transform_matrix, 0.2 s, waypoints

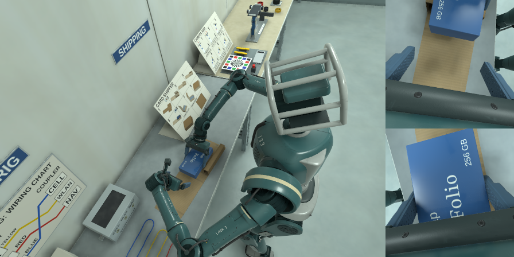R 441 24 87, 5 57 -82, 99 -14 -3, 99. L 462 166 133, -7 -56 -83, -99 15 -1, 110. Base. Camera 64 578 1168, 34 -54 -77, -91 -40 -12
right matrix: 0.132 0.990 0.054 0.441 0.810 -0.139 0.570 0.024 0.571 -0.032 -0.820 0.087; gripper: 0.099
left matrix: -0.125 -0.989 -0.074 0.462 -0.818 0.145 -0.556 0.166 0.561 -0.009 -0.828 0.133; gripper: 0.110
base: 0.000 0.000 0.000

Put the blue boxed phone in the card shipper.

right matrix: 0.154 0.988 0.024 0.443 0.808 -0.140 0.572 0.058 0.568 -0.069 -0.820 0.087; gripper: 0.083
left matrix: -0.125 -0.989 -0.079 0.463 -0.817 0.148 -0.557 0.166 0.562 -0.005 -0.827 0.133
